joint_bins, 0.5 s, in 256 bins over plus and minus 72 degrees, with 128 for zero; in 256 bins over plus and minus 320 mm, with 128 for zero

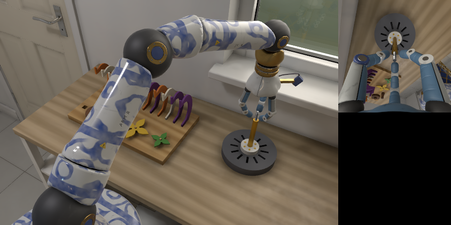R joints -2 50 -41 64 31 75 144, 612 -189 192, 2 -1 -100, -100 -1 -2, 25, tips 0 -20 146, 18 10 146, -17 11 147. Torso joints 573. Base. Camera -86 -327 816, 62 39 -68, 52 -85 -2

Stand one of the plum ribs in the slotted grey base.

130 125 127 119 126 139 130 45 128 128 128 128 128 128 128 128 128 128 128 128 128
